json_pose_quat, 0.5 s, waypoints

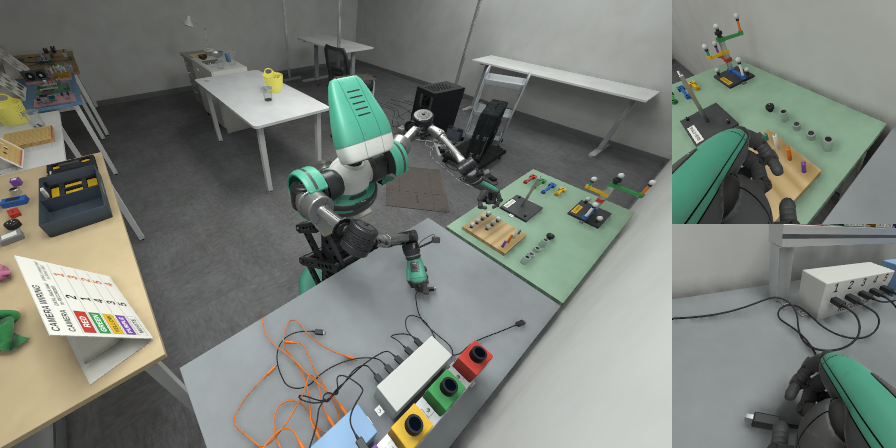R 488 72 807, 37 33 -87, 66 -75 0, 13, tips 17 28 106, 17 67 107, 6 44 74, -10 41 66, -21 39 60. L 440 470 990, 44 -20 -88, -42 -91 0, 14, tips 17 -27 107, 17 -68 108, 6 -43 74, -10 -40 66, -21 -39 59. Base. Camera 780 -636 1748, -58 46 -68, 60 80 2
{"right": {"position": [0.488, 0.072, 0.807], "rotation": [0.093, -0.903, -0.343, -0.242], "gripper": 0.013, "thumb": [0.017, 0.028, 0.106], "index": [0.017, 0.067, 0.107], "middle": [0.006, 0.044, 0.074], "ring": [-0.010, 0.041, 0.066], "little": [-0.021, 0.039, 0.060]}, "left": {"position": [0.440, 0.470, 0.990], "rotation": [0.052, 0.945, -0.209, 0.244], "gripper": 0.014, "thumb": [0.017, -0.027, 0.107], "index": [0.017, -0.068, 0.108], "middle": [0.006, -0.043, 0.074], "ring": [-0.010, -0.040, 0.066], "little": [-0.021, -0.039, 0.059]}, "base": [0.000, 0.000, 0.000]}

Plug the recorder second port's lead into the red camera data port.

{"right": {"position": [0.500, 0.082, 0.785], "gripper": 0.012, "little": [-0.021, 0.039, 0.059]}, "left": {"gripper": 0.013}, "base": [0.000, 0.000, -0.001]}
